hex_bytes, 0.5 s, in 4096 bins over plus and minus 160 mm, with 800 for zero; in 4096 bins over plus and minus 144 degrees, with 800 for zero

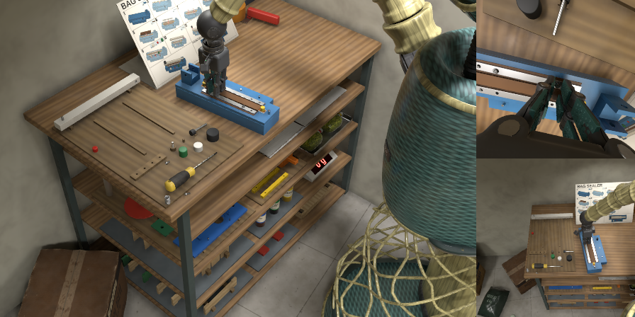R -64 1190 1529, 3 100 4, -80 0 60, 15. Base. Camera 1276, 0 70 71, 100 0 0

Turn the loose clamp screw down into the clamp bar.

8358638027D17FC490DEB800800800
